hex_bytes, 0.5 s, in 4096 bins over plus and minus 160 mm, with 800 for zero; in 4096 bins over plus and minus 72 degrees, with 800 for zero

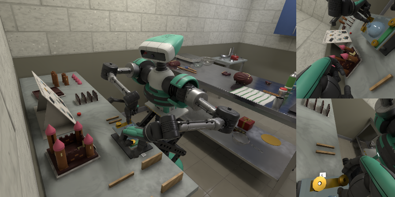R -77 563 839, -1 100 1, -5 -1 100, 36, tips 14 21 124, 24 72 125, 6 73 125, -10 40 66, -22 39 60. L -46 471 488, -40 91 -13, 62 16 -77, 16, tips 17 -26 107, 17 -69 108, 6 -44 74, -10 -40 66, -21 -39 60. Base. Camera 658, 3 45 89, 100 -7 0

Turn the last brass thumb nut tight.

7FE7FB8067FB7F9803BA780D8548008007A680080079A800800800800800800800800800800800800800D69800800800800800800800800800800800800800800800800800800
